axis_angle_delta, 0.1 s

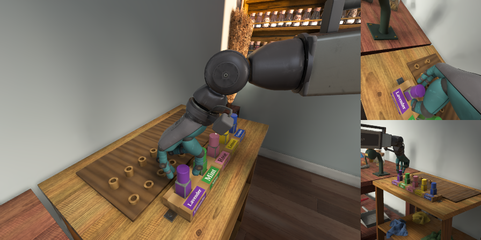R 644 191 96, -16 -6 -99, 91 37 -17, 41, tips 15 19 122, 24 76 123, 6 76 123, -8 32 78, -18 32 70. Camera 498 428 367, 47 -75 -46, -85 -52 -2

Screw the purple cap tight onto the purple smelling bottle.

position: 0.0 0.1 0.0; rotation: 0.04 0.00 1.00 28.0; gripper: 4.2; thumb: -0.1 0.0 0.0; index: 0.0 -0.1 0.0; ring: 0.0 0.0 -0.1; little: 0.0 0.0 0.0
